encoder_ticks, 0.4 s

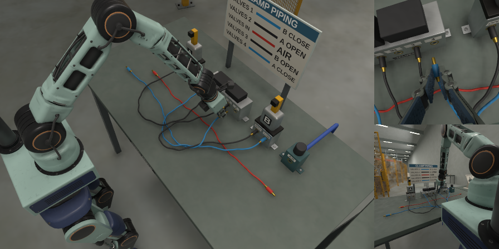R joints 1 43 -14 103 53 17 -59, 626 -102 79, 41 0 -91, 1 -100 0, 12. Torso joints 437. Base. Camera 79 -606 1008, 35 47 -81, 80 -59 0
2063,2540,1891,3224,2655,2237,1372,12,437,0,0,2048

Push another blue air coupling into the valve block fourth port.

2081,2571,1912,3193,2663,2230,1362,0,437,0,0,2048
